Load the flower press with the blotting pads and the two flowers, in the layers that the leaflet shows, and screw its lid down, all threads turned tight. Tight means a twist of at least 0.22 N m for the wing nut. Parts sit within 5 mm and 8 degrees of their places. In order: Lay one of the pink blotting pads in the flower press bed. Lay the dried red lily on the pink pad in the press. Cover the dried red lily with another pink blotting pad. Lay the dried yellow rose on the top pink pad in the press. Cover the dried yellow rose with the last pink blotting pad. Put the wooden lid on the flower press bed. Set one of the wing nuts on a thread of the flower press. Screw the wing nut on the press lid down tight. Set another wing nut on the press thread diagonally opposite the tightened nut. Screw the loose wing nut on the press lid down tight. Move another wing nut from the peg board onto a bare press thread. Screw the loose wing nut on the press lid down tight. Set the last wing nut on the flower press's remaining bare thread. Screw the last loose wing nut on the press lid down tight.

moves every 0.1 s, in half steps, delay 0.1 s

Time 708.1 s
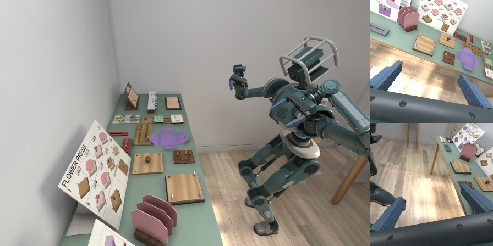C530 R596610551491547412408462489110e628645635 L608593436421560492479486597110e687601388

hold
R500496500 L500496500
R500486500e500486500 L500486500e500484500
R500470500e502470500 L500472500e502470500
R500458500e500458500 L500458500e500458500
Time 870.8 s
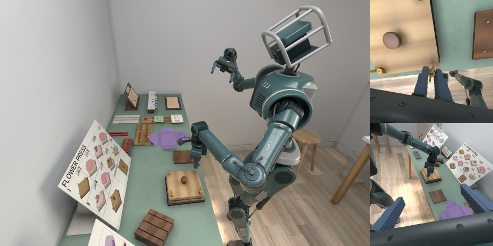C530 R560580530469547417409462513110e612615603 L526665435500600500523500597013e568620373

L492528501
L494532501
L498526500
L500520500
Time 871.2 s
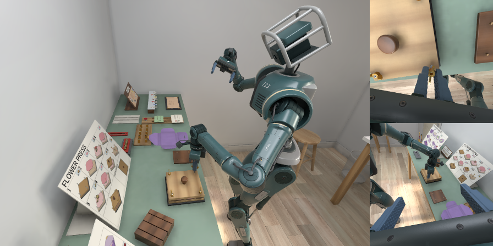C530 R560580530469547417409462513110e612615603 L525670435501600500523500597013e568621374

L500514500
hold
L500502500
hold
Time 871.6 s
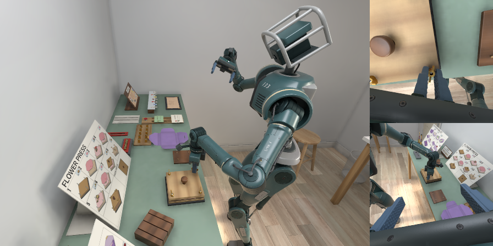C530 R560580530469547417409462513110e612615603 L525673435500600500523500597013e569622374

hold
L500504500
L500508500500508500500
L500506500500546500500
L500504500500586500500
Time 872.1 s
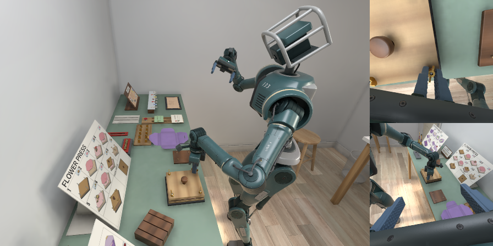C530 R560580530469547417409461513110e612615603 L525673435500600500530500595013e569621374

L500504500500604498500
L500504500500608498500
L500504500500608498500
L500504500500602498523
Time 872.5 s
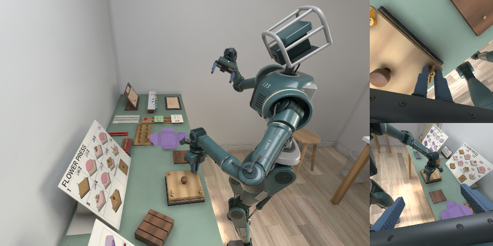C530 R560580530469547417409462513110e612615603 L525674435500600500588500547013e567617372

L500504500500562498500
L498500500500522500500
L500498500
hold
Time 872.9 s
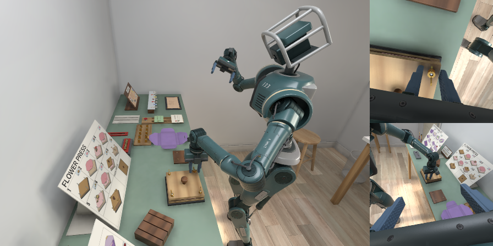C530 R560580530469547417409462513110e612615603 L525674435500600500599500510036e566616372

L504490500
L507482505
L509486527500492500500
L512496546500486500500e486528531
